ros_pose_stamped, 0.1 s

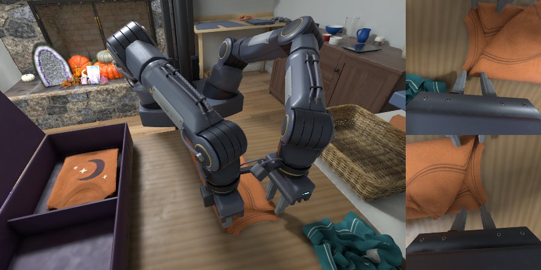R 641 -32 40, -1 6 -100, 100 4 0, 30. L 640 101 39, 0 -7 -100, -100 -9 1, 30. Base. Camera 888 -129 485, -77 17 -61, 23 97 -3
right_pose: {position: {x: 0.6415, y: -0.0323, z: 0.0400}, orientation: {x: -0.692, y: -0.721, z: -0.021, w: 0.024}}
right_gripper: {position: 0.0303}
left_pose: {position: {x: 0.6405, y: 0.1013, z: 0.0387}, orientation: {x: 0.739, y: -0.672, z: 0.025, w: 0.028}}
left_gripper: {position: 0.0302}
base: {forward: 0.0000, left: 0.0000, turn_left: 0.000}

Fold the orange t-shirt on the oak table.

right_pose: {position: {x: 0.6500, y: -0.0263, z: 0.0331}, orientation: {x: -0.682, y: -0.730, z: -0.025, w: 0.027}}
left_pose: {position: {x: 0.6426, y: 0.1020, z: 0.0337}, orientation: {x: 0.730, y: -0.682, z: 0.024, w: 0.029}}
base: {forward: -0.0001, left: -0.0002, turn_left: 0.000}
